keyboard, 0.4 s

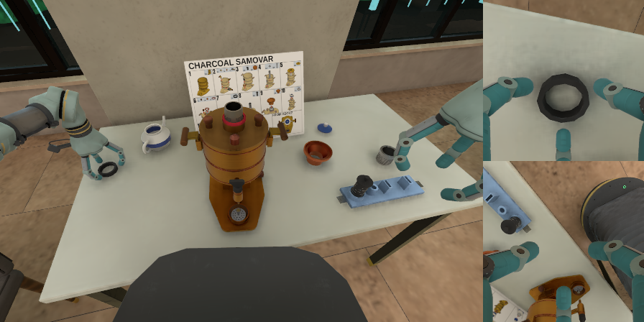R 302 262 217, 0 100 0, -83 0 -56, 60, tips 0 -38 147, 33 19 146, -33 19 146. L -454 547 476, 0 100 0, -80 0 61, 72, tips 0 44 146, 38 -22 146, -38 -22 147. Base. Camera 571, 0 74 67, 100 0 0

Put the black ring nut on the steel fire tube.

L> f5 x14 thumb 0 -4 0 index -3 2 0 middle 3 3 0
